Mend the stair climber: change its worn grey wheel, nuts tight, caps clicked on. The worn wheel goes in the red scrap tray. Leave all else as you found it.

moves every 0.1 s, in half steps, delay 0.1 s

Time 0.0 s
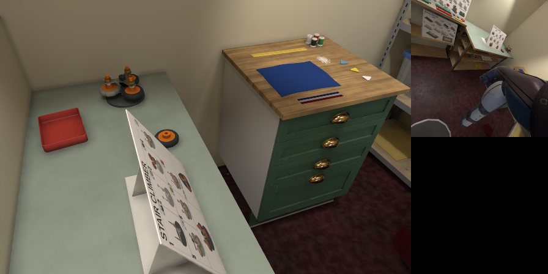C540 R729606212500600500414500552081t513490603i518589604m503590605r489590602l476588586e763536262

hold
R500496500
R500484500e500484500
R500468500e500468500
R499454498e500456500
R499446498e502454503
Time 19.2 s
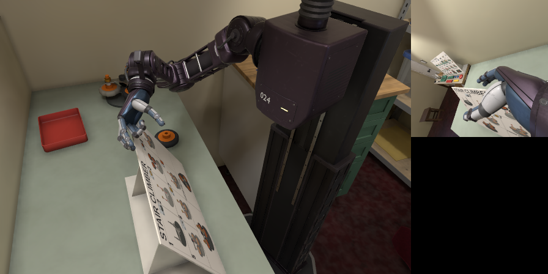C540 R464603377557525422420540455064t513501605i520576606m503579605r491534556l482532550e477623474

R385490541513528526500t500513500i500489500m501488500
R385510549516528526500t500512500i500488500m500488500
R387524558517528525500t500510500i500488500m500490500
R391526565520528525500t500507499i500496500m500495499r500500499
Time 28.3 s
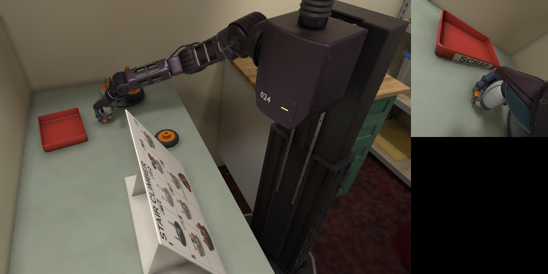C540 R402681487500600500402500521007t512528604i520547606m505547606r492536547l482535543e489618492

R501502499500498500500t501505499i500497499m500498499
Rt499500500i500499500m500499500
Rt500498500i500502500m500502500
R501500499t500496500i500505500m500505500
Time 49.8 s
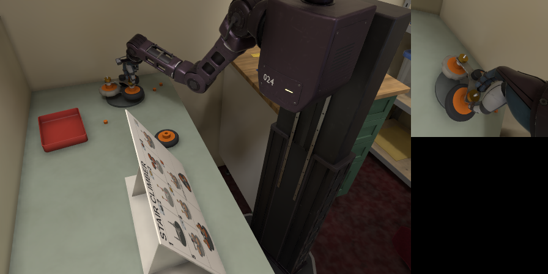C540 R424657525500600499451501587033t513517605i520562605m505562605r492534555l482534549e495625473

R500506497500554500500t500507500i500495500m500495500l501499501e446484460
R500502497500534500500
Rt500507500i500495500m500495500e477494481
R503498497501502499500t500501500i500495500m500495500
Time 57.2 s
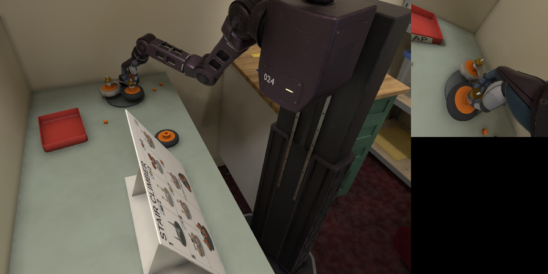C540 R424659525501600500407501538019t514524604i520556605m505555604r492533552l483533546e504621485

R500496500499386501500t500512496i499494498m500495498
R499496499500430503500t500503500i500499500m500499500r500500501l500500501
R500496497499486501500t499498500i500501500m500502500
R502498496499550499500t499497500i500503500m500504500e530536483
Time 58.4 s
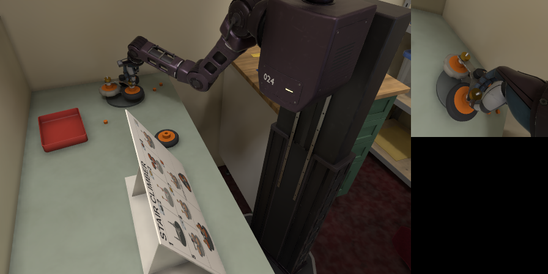C540 R424658525500600499454501589023t513521605i520557605m506557605r492534555l482533550e496624474

R500498497501518499500t502513497i499496499m500496498r500500498l500500498
R503500497501450499500t502520494i499492497m499492496
R504500499501402499500t502514496i499495498m499494498r500500497l501500498
R503498500500376500500l501500498
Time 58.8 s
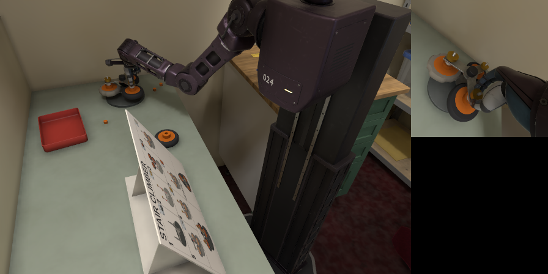C540 R424658525499600500471500596020t512523604i520556605m505556605r492534554l482533549e491624470

R501498501500370500500t500514496i499493498m500494498r500500498
R500498500500370500500t500516495i499491498m500493497r500500498l500500498
R500498500500370500500t500518494i499490497m500492497r500500498l500500498
R500500500497370500500t499518494r499500498e470424568
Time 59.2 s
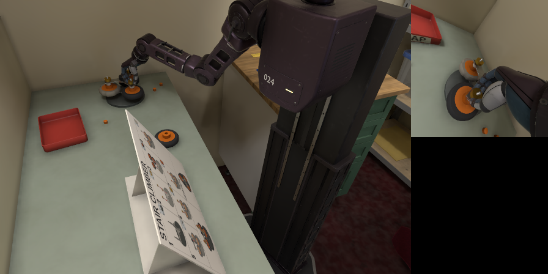C540 R424658525501600500408501540019t514524604i519556605m505555604r492534552l483533547e504621485

R500498500499380501500t499519494i499490497r499500498l500500498
R499496499497424503500t499518494r500500498
R500496497499468501500
hold
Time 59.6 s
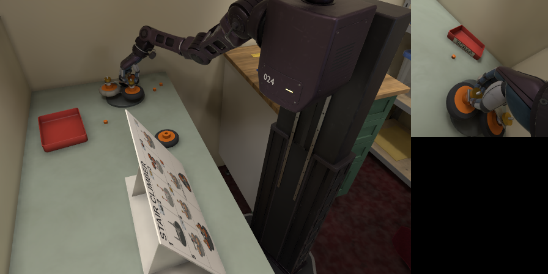C540 R424658525500600500406500466018t513524604i520556605m504554604r492534549l482533544e497608495

Rr500501499l500501499
Rt499512496i499493498m501496499
hold
Rr499501499l500501500
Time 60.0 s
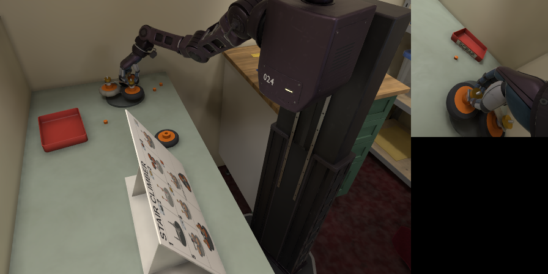C540 R424658525500600500407500463019t513524604i520556605m505554604r492535548l482534543e496607495

hold
hold
Rt499509498i499495499m500497499
R500496497500508500500t500503500i500499500m500499500
R500498497500548500500t500499500i500501500m500501500
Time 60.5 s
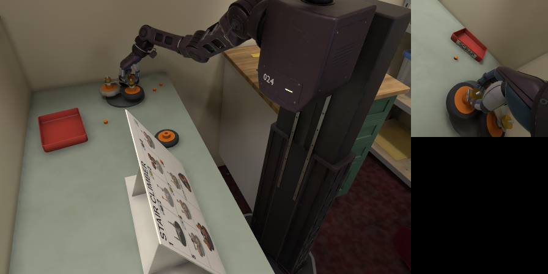C540 R424658525500600500407500464020t512523604i520556605m505555605r491535547l482535543e496607495

R502500496501592499500t500497500i500504500m500503500
R503498494500618500500m500504500e544570451
R500498494501628501500i500502500m500502500
R499500496501630501500i500499500
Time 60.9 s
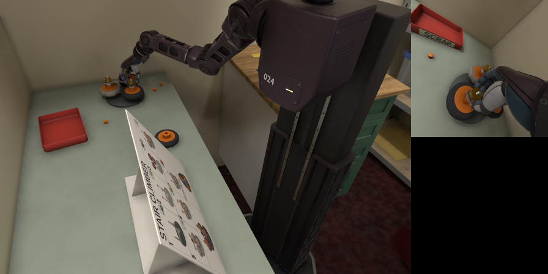C540 R424658525501600499403501525026t512520604i520560605m505558605r491535547l482535543e504617490

R497500497503630500500t501505500i500497500m500496500r501498508l501498507
R499500496501630499500i500497500
R499498496501626499500t501500500i500496500m500496500e405492424
R499498496501586499500t500499500m500501500
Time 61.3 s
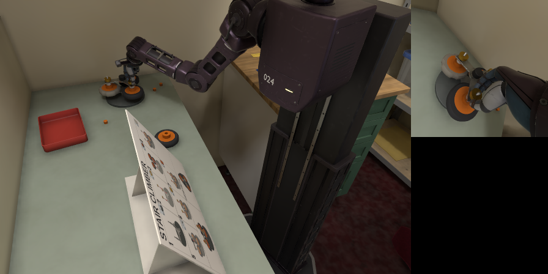C540 R424658525499600499459501591022t512522605i520557605m505556605r492533554l482533549e497624475

R499498496501532499500t501505499i499500500m500499499
R503498497501462499500t501514497i499498499m500495498r500501499l500500499
R504500499501408499500t501516496i499495499m500492498r500500497l500500498
R504498502500378500500t501512497i500496499
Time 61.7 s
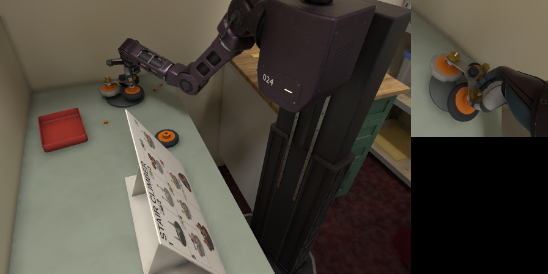C540 R424658524500600500466500594021t513523604i519556605m505557605r492534554l482533549e490624470

R501498501500370500500t500513496i500494499m499492497r500500498l501500498
R501498501500370500500t500516495i499494498m499491496r500500498l501500498
R500498500500370500500t499518494i499493498r500500498
R500498500499370501500t499520493i499492497m500491496r499500498l500500498
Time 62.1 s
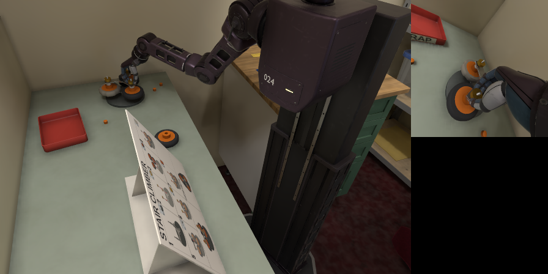C540 R424658525501600500406501534019t514523604i520556605m505555605r492534551l483533547e503622484

R500498500499376501500t499516495i499493498m500493497r500500498
R499496499497416503500t500506499i500497500m500497500r500501500l501500500
R500496497499468501500t501499500i500501500m500501500r500500501l500500501
R500498497500534500500t501497500i500503500m500504500e519526485
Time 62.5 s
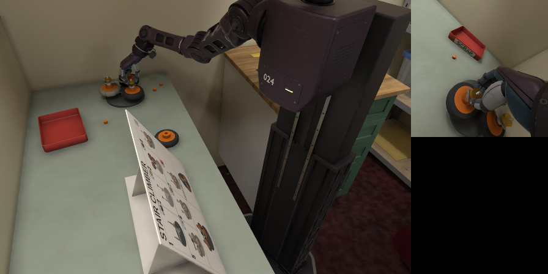C540 R424658525500600500406500465020t514523604i520556605m505554605r492534550l483533546e498608495

R502498496500586500500t500497500i500503500m500504500
R502498496500618500500
R500498494501626501500i499500500e515562437
R499498496501628501500i499500500m500501500r500500502l500500501
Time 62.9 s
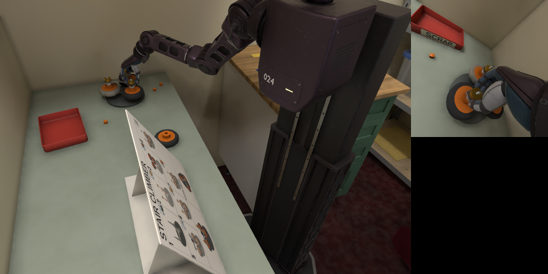C540 R424658525501600499403501523026t514520605i520559605m505558605r492533551l482533546e504616491

R499500496500630500500t499504500i500497500m501498500r500500505l500500504
R499500496501632499500t499505500i501496500m501496500
R499498496501628499500t499505500i501496500l500500502
R499498496503590497500t500502499i500499500m499500500e426484449
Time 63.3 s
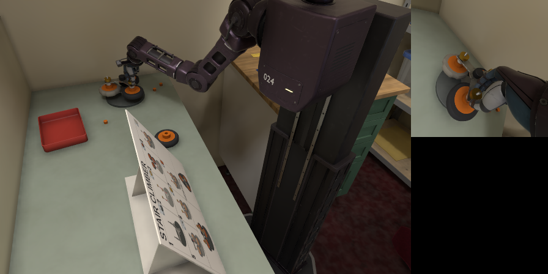C540 R424658525499600499457501590022t513522605i520557605m505557605r492533555l482533550e497624475

R500498497503538497500t501510497i499496499m500497498r500501498l500500499
R501498499501468499500t503518494i499493498m500493497r500500497l500500498
R503498500500414500500t503516495i499494498l501500498
R503498500500382500500t503514496m500494498r500500498l501500498
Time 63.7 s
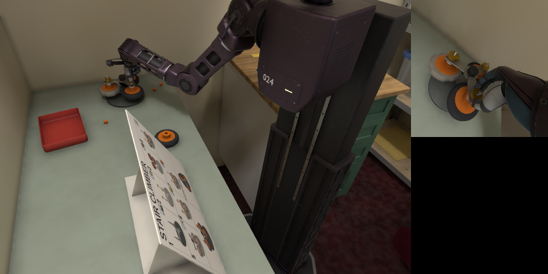C540 R424658525500600499468501595019t513524604i520556605m505556604r492534553l482533549e490623469

R500498500500370500500t502516495i499493498m500494498r500500498l501500498
R500498500500368500500t501518495i499491498m500493498r500500498
R500498500499368501500t501519494r500500498l500500498
R499498499499370501500i499491497r500500498l500500498
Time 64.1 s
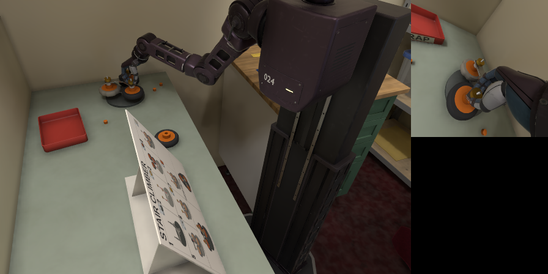C540 R424658525501600500407501536019t514524604i520556605m505555604r492533551l483533546e503622483

R499498499499374501500t501515495i499492498
R497496497499412501500t500507498i499497499m500497499l501500500
Rt500499500i500501500m500501500r500500501l500500501
R500498497500528500500t499498500i500503500m500503500
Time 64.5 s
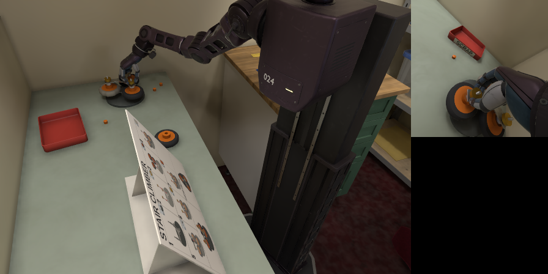C540 R424658525500600500406501465020t515523604i520557605m505555604r492533550l483533545e498608495

R502498496500582500500t499498500i500504500m500504500l500500501e546558471
R503498494500616500500i500502500
R500498494500628500500
R499498496501628501500t500498500r500500501l500500501e482552424
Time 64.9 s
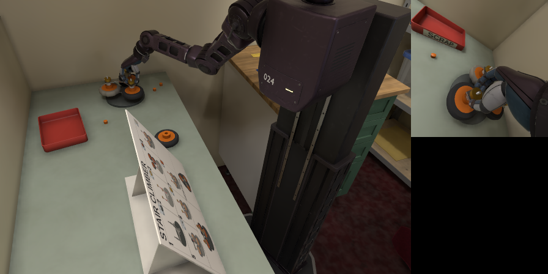C540 R424658525501600500402501520026t514521604i520560605m505559604r492533551l482533546e504616491

R497500497501632501500t499502500i500499500m500499501r499500505l500500504
R497500497501632501500t499505500i500496500m500496501
R499498496501628499500
R500498497503594497500t500499500i500496500m500496500
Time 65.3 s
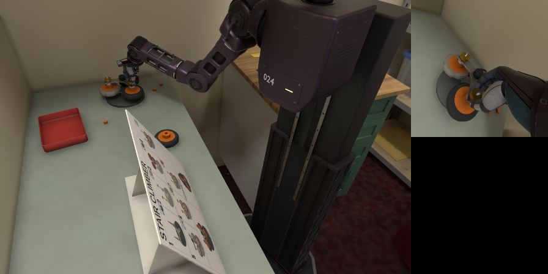C540 R424658525499600499455501589023t513522605i520558605m505557606r491533555l482533550e497624475

R500496497t501502499i499500500m500498499
R501498499501478499500t502511497i499497499m500495498r500501498l500500499
R501500499500420500500t502520494i499493498m499492496r500500497l500500498
R503498500500384500500t502522493i499491498m499490496l501500498
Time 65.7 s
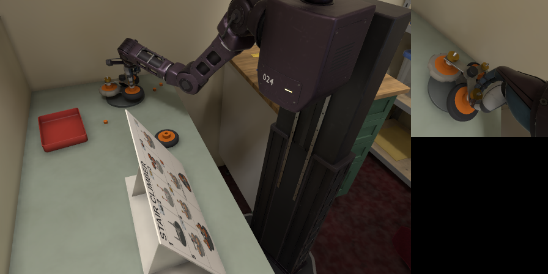C540 R424658525500600499470501595020t513523604i519556605m505556605r491534554l482533550e490623470

R503498500500370500500r500500498l501500498
R500498500500368500500t501519493i499490497r500500498l501500498
R500498500499370501500r500500498e522450580
R500498500499370501500r500500498l500500498
